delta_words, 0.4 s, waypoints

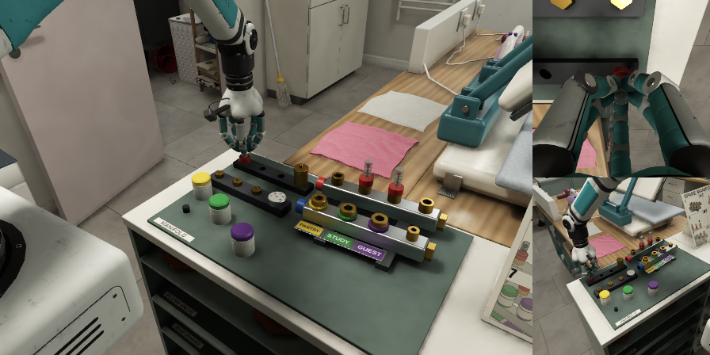R -69 468 827, 0 100 0, 3 0 100, 10, tips 0 -13 146, 12 -4 146, 8 10 146, -8 10 146, -12 -4 146. Base. Camera 538, -2 56 83, 100 3 0

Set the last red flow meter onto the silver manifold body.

R up 6 near 1 ccw 2 open 2t500521485i470510475m482476476r519475476l530510475 B500500500
